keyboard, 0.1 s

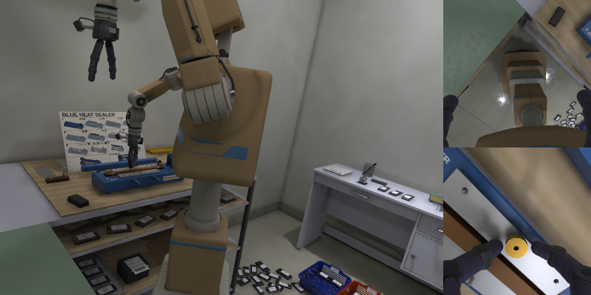R -351 505 1385, 0 100 0, 2 0 100, 30, tips 0 -24 146, 0 23 147. L -329 76 897, 0 100 0, 3 0 100, 126, tips 0 75 146, 0 -74 147. Base. Camera 600, 4 25 97, 99 -15 0

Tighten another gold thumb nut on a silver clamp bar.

-
